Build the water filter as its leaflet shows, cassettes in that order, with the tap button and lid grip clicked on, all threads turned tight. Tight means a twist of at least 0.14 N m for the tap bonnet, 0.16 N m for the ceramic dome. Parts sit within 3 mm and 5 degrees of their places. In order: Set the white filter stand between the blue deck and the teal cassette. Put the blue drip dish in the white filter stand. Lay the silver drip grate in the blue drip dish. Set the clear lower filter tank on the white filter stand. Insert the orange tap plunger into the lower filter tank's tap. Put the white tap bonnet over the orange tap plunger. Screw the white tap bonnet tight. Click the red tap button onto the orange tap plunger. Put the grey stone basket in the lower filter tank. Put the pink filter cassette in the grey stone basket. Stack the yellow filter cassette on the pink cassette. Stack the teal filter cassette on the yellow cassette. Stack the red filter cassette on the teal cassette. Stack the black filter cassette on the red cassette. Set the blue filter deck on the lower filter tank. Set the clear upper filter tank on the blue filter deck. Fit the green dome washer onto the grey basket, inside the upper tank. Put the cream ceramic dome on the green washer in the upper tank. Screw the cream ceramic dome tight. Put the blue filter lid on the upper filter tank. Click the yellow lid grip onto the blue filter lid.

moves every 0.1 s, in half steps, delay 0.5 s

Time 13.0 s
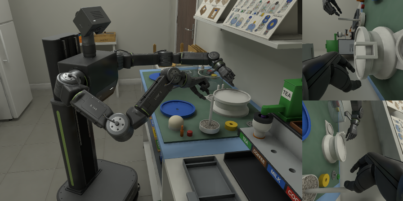C526 R564606489567571480555470578014t512521604i513558605m505537562r492534556l482533550e471617441 L613620553566567466526522594014t512479605i513442606m505463562r492466556l482467550e519595600

R577548545502482487500e530456575
R562542531503486491500e525456572
R542530514502492493500e516468558
R522516504e510480539
R508506498501500497500
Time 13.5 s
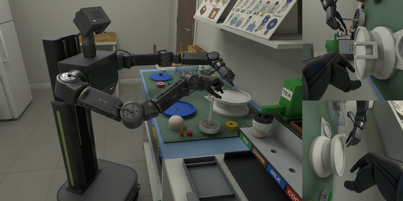C526 R585614506576565490540467586014t512521604i513558605m505537562r492534556l482533550e480612458 L613620553566567466526522594014t512479605i513442606m505463562r492466556l482467550e519595601

hold
hold
hold
hold
hold
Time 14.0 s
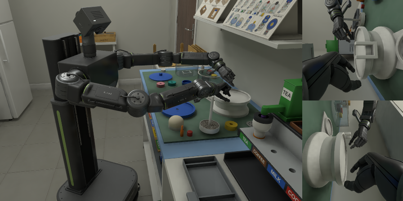C526 R595620510579561495532465588014t512521604i513558605m505537562r492534556l482533550e483606468 L613620553566567466526522594014t512479605i513442606m505463562r492466556l482467550e519595601

hold
R492498494 L493496498
R490498495 L491494497
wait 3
L496498499
hold
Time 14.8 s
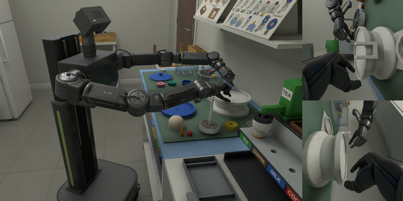C526 R595621510579561495533465588014t512521604i513558605m505537562r492534556l482533550e483606467 L612620553566567466526522594014t512479605i513442606m505463562r492466556l482467550e519595601

hold
R495512497 L497512497
R497524497e502502506 L498526494
R497532499e500504506 L498534494
R497530499t500503500i500499500e499502504 L499532496t500496500i500504500
R496520499t500505500i500496500e501500504 L497522497501500497500t500493500i500506500
R495512497t500505500e501496502 L496512499i500506500
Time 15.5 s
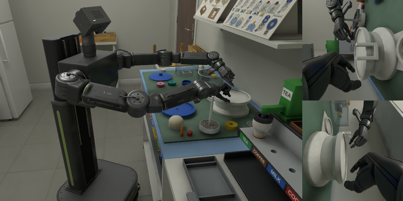C526 R594621509579561495532465588014t512521604i513558605m505537562r492534556l482533550e483607467 L612620553566567466526522594014t512479605i513442606m505463562r492466556l482467550e519595602

Rt500504500i500496500e501498504 Lt500495500i501507500
Rt500504500i500496500 L496500499t500495500i501506500
Rt500504500i500496500 Lt500495500i501507500
R494498500t500504500i500496500 Lt500495500i501507500
Rt500504500i500496500 Lt500495500
